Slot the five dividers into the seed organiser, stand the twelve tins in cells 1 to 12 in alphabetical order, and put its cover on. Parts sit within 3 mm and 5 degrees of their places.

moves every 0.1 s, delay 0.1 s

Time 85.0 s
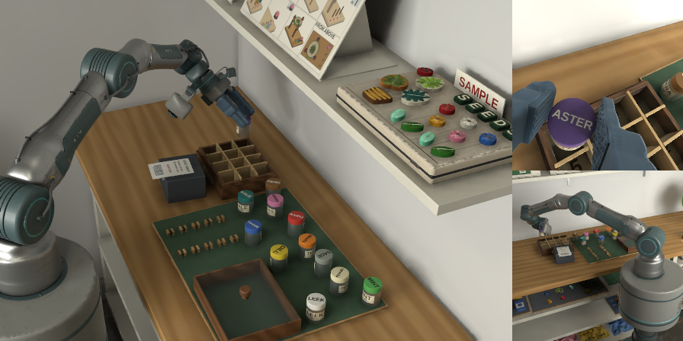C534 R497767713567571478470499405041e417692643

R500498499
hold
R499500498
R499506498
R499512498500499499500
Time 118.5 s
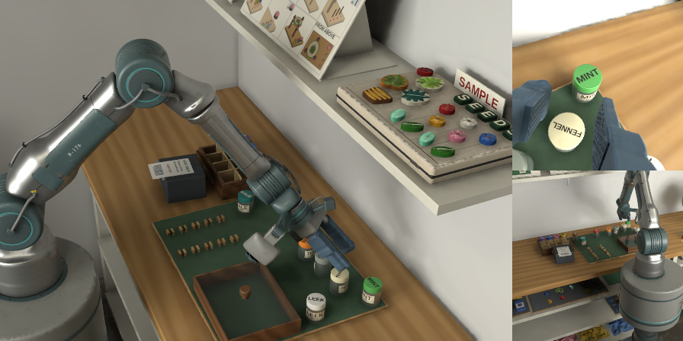C534 R554773565566571475465500406045e449655569

R498498500
hold
hold
R499508500
R500518501
R501523501
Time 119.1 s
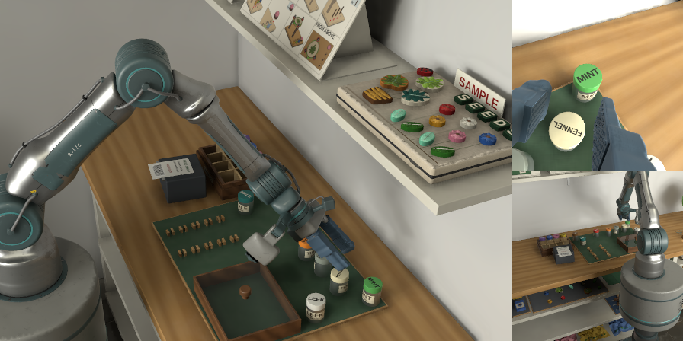C534 R553774566566571475465500406045e450655569

R500522500
R499517500
R498513501
R498506501
hold
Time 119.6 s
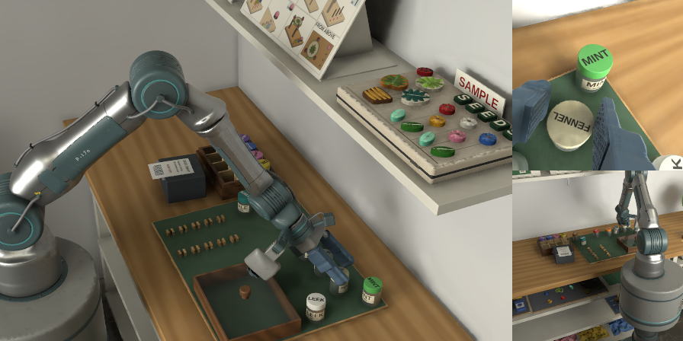C534 R554785566566571475465500406045e455662570

R499498500
R499498500501500500492
hold
hold
hold
hold
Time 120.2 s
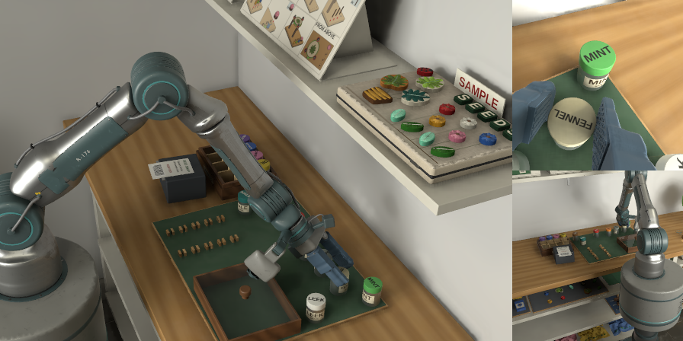C534 R554786566566572476465501406041e456662570

R498499499500500499495
hold
hold
R499499500
hold
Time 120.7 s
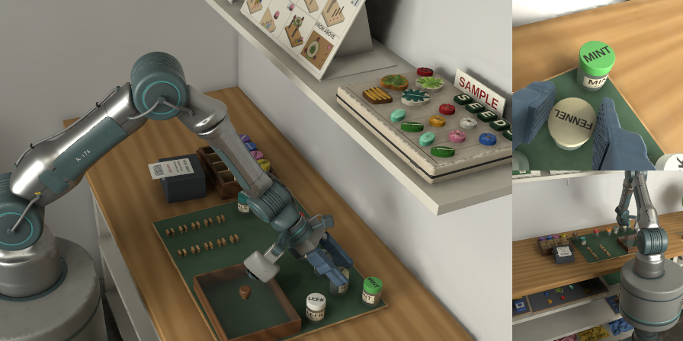C534 R554786566566571476465501406041e456662570

R499498500
R499493500500500500500
R499484499
R498471499
R497462500
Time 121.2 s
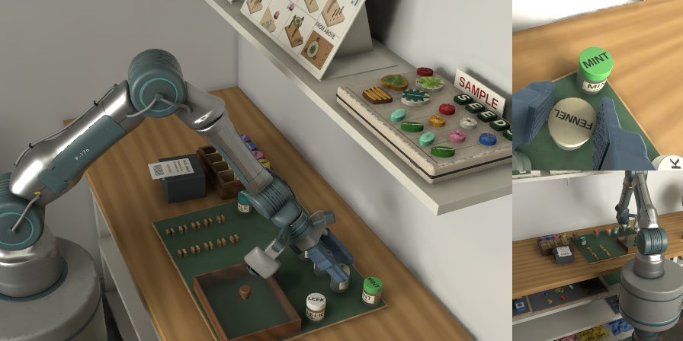C534 R554782566566571476465501406041e454660570

R494460508
R490465518
R483478533
R478490544
R475498549
